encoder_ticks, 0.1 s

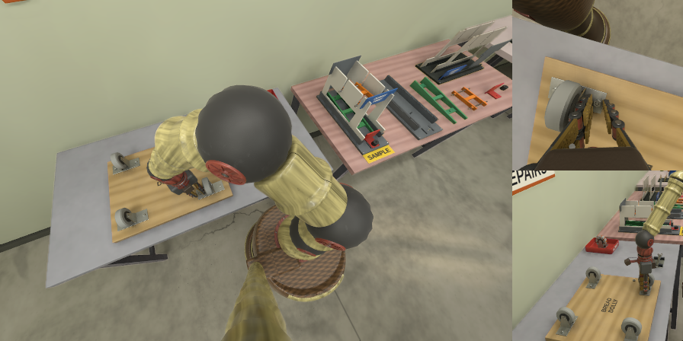R joints -51 5 33 104 -5 41 -149, 338 358 59, 2 -8 -100, -42 90 -8, 21. Torso joints 239. Camera 33 178 799, 41 -13 -91, -29 -96 0
1464,2109,2418,3227,1986,2517,348,21,239

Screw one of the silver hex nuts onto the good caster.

1466,2108,2418,3227,1990,2517,372,21,239
